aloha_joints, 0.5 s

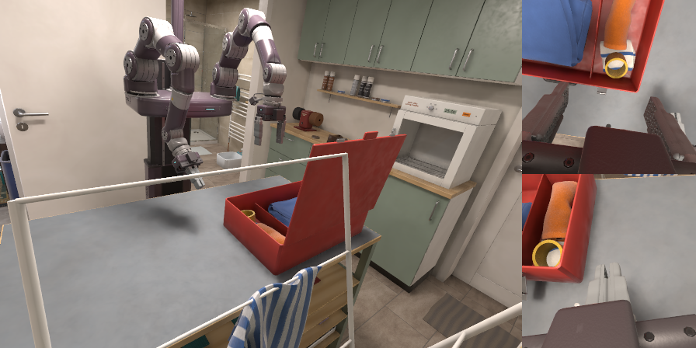R joints -14 42 60 96 1 -68 0, 426 -104 1029, 74 17 -65, 22 -98 0, 4. L joints -11 37 13 84 -1 41 12, 536 102 1215, 10 0 -99, 0 -100 0, 91. Torso joints 970. Base. Camera 1220 -514 1462, -69 61 -38, 61 78 13
[-0.188, 0.638, 0.220, 1.462, -0.026, 0.720, 0.207, 0.97, -0.236, 0.741, 1.039, 1.676, 0.013, -1.178, 0.006, 0.04, 0.970, 0.000, 0.000, 0.000]

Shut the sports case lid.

[-0.159, 0.623, 0.220, 1.483, -0.004, 0.679, 0.094, 0.97, -0.237, 0.763, 1.041, 1.656, 0.014, -1.182, 0.006, 0.07, 0.976, 0.000, 0.000, 0.000]
